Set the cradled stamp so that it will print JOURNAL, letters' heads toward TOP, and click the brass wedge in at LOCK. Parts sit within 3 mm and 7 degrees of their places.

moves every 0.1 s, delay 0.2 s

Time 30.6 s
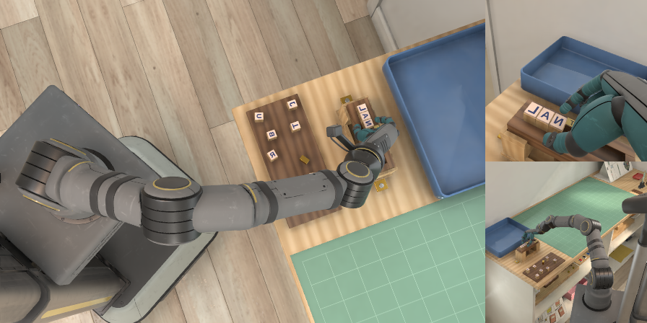C582 R557803311481586548593500536021t513516604i513562605m506538558e471735264

R458498489500459500500
R461505490500452500500i500499500m499500502
R464508492500449500500
R465510493500449500500m500500501
R466511493500449500500
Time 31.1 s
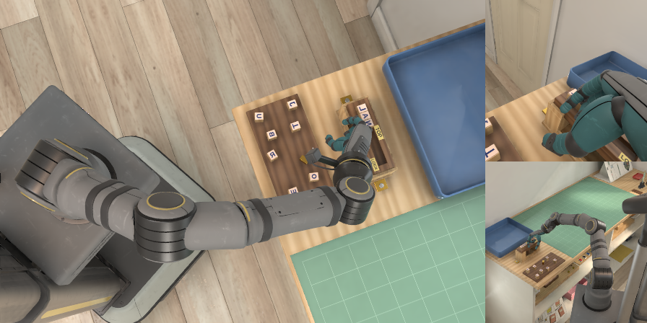C582 R540802307460586531561500579019t513517604i513561605m505537562e471739259

R466512494499449500500
R466513494499448500500
R464516494499448501500
R463518494499450501500
R463522493500456501500
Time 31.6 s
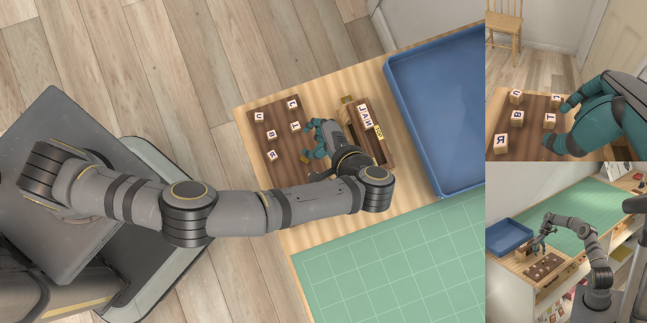C582 R527806304451587500501500600019t513517604i513561605m505537562e478748264

R466526493500464500500
R475526495500476500500
R485523497
R494515499
hold
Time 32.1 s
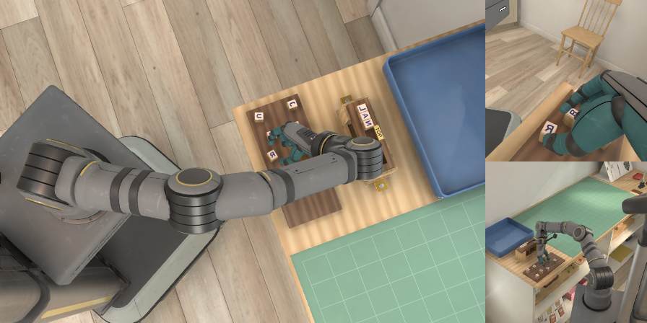C582 R514817300457587474449500586019t513517604i513561605m505537562e480750269

hold
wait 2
Rt500501500i500498500
R501500500t500505499i500494499m500500499
R501501499t500502500i500498500m499500500
R500502500t500502500i500498500
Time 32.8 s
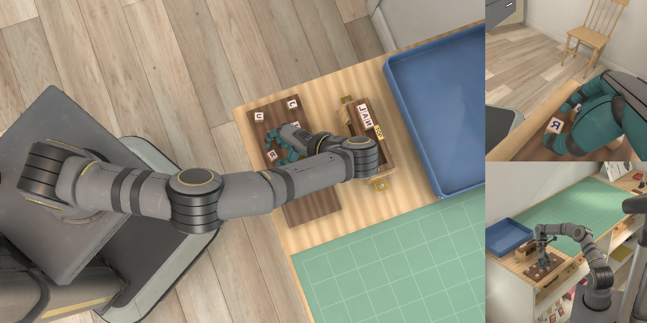C582 R513819300458587474448500586016t513519604i513559605m505537562e480751269

R500504500t500505499i500495499m500500499
R500507500t500500501i500501500m501500500
R500508500
R500507500t500498501m500500501
hold
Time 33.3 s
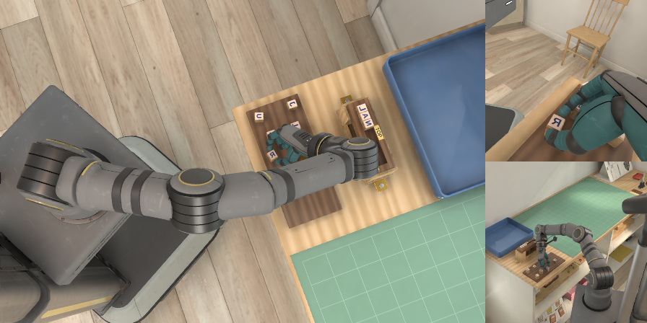C582 R514821300458587474448500586013t513521605i513557605m506536562e480752270

R500502500
hold
hold
hold
R500499501t500505500i500498500
Rt500507500i500496500
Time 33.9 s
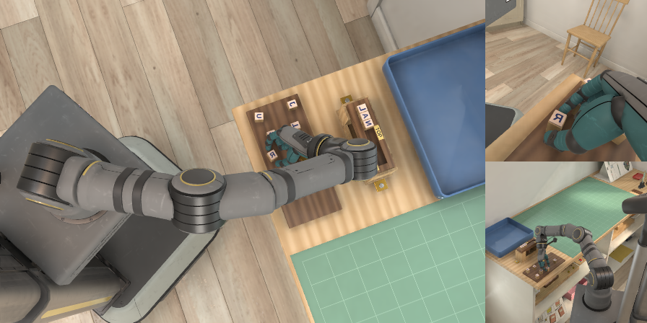C582 R514822300458587474448500586014t513520605i513559605m505536562e481753270

Ri500496500
Rt500506500i500495500
R500500500t500506500i500495500
Rt500503499i500497499
Rt501507497i501494498m500500498
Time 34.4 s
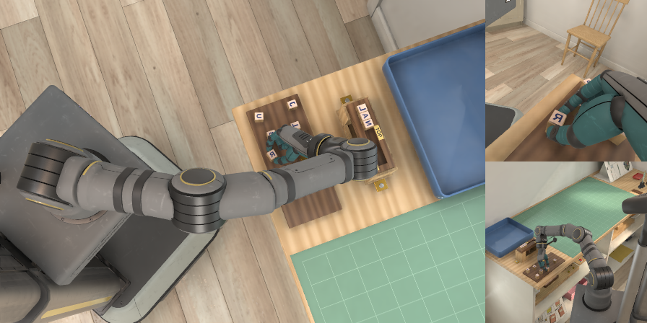C582 R514822300458587474448500586006t513527605i513555606m505536562e481753270

R500499500t501511496i502490497m500500497
R501490501t501511496
R504479501500503500500t501511497i501489497m500500497
R515467502500516500500
R528462503500531500500m500500497
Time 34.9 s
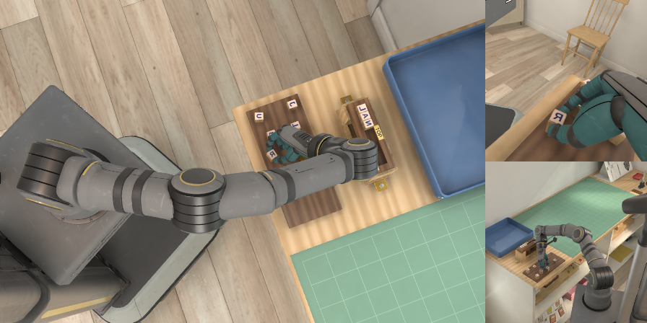C582 R514819300457587474449500586004t513528604i514554605m505537559e480752270

R538464503500545500500
R542471504500552500500
R542478504500555500500m500500498
R541482504500556500500e484480474
R540485503501557500500e481474475
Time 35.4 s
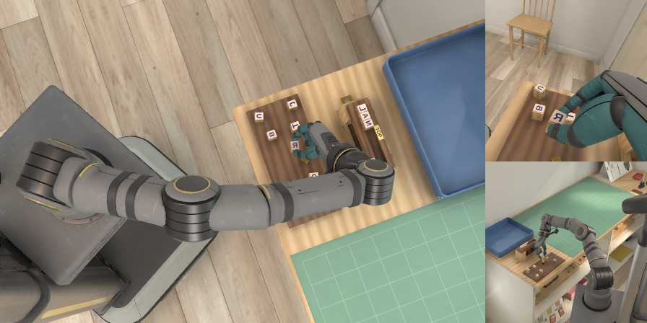C582 R528806302450587501504501600004t513528605i513554605m505537556e478747265

R540486504501557500500m500500498e478470480
R542487504501557500500
R545489505500556500500
R547490506500550499500m500501499
R547492507500541499500
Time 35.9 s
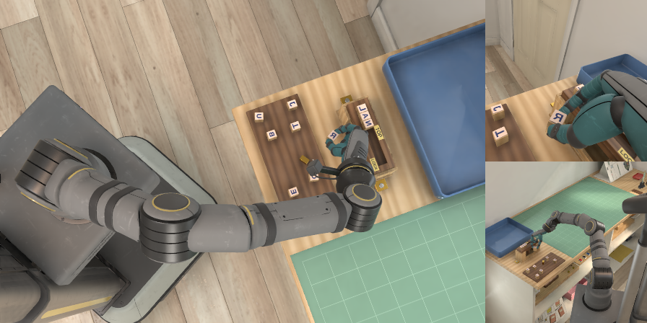C582 R545800305466586537574501567004t513528605i513554605m506537553e470736258

R539497507500526499500
R528501505
R515503503
hold
hold
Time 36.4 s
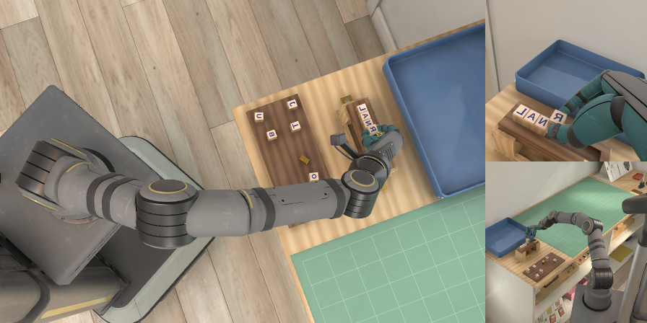C582 R560799307482586547594501535005t513528605i513554605m506538553e472735264

hold
R499503500501501497500
R499507500502501496500
R499510500501501496500
R499512501
R500510501500500499500
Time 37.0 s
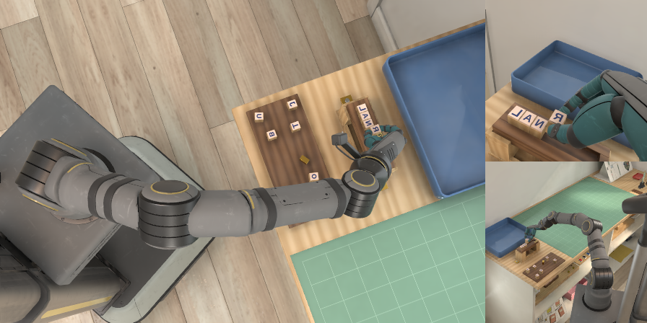C582 R561800307485586548594497534005t513528605i513554605m506538553e471736262

R500509502
R500508501
R499507501t500511496
R499506501
R499506503
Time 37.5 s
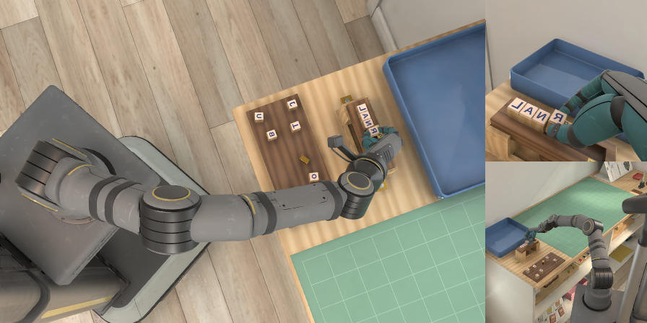C582 R561804307486587548594496534005t513528605i513554605m506538553e472737261

R500505503
R500505503
hold
hold
hold
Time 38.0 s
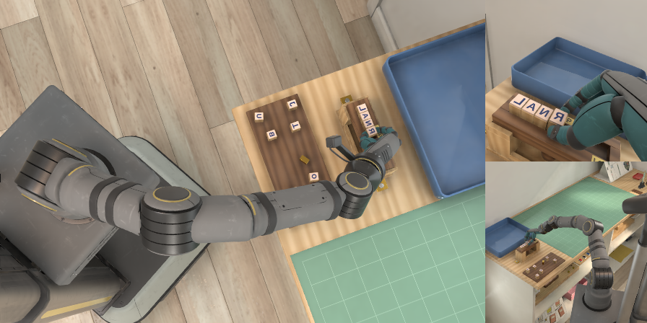C582 R560806307486586548594496534005t513527604i513553605m506538553e472738261

hold
Rt500506499i501495499
R501501501t500499500i500499500
Ri500501500
Rt500498500i500501500
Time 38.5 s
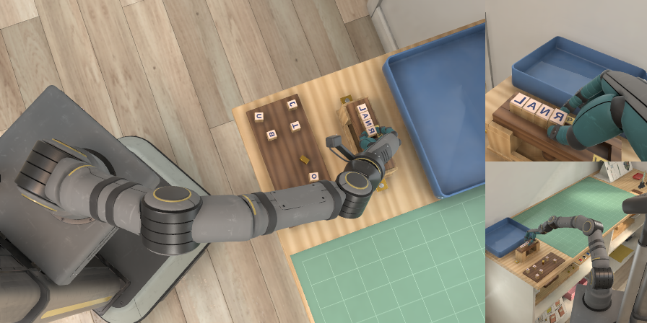C582 R560806308486587548594496534006t513527605i513553605m506538553e472738261

Rt499498500i500502500
R500500501t499497500i500503500
R498493501t499491500i500507500m500499504
R495485502t499489500i500505500m500500505
R484480504500501500500t500492500m500500505
